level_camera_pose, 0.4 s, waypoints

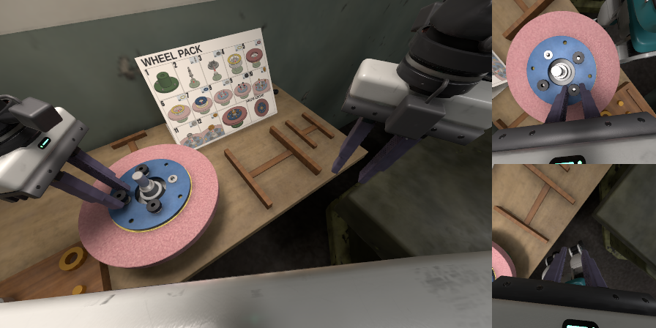R 187 259 176, 0 100 0, 89 0 -46, 35. L -259 325 158, 21 98 0, 5 -1 -100, 26. Base. Head -5 54. Camera 481, 0 81 59, 100 0 0
R547565294500600500589500454035 L435581289521598500505499400026 B500500500 E500500

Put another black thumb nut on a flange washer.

R547565294501600500589499454035 L435582289520598501505500400041
